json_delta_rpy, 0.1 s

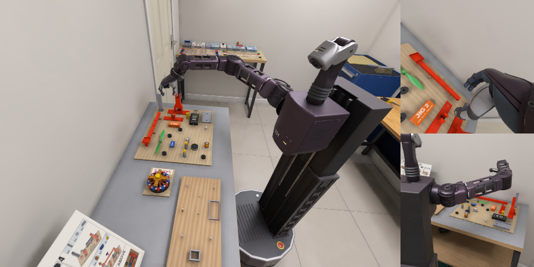R 572 -453 1077, -4 -3 -100, 98 -22 -3, 45, tips 13 10 104, 20 68 105, 5 68 105, -9 34 55, -18 33 50. Base. Camera 591 496 1614, -17 -73 -66, -98 19 4

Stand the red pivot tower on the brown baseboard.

{"arm": {"position": {"x": -9.9, "y": -18.0, "z": -6.9}, "rotation": {"roll": 0.3, "pitch": -0.4, "yaw": -0.6}, "grip": 0.57}}
